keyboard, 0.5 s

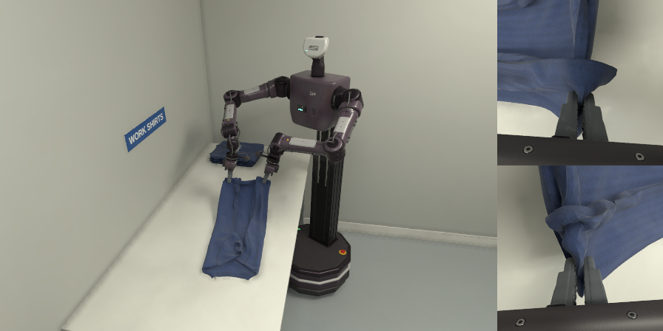R -144 967 1664, -14 98 -15, -15 -17 -97, 7. L 49 968 1646, -34 94 5, 14 0 99, 5. Base. Camera 1909, -2 47 88, 100 4 0

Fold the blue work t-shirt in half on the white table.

R> r78 s8 k7 e1 j4 x3 L> a1 r78 s10 i1 j6 x3
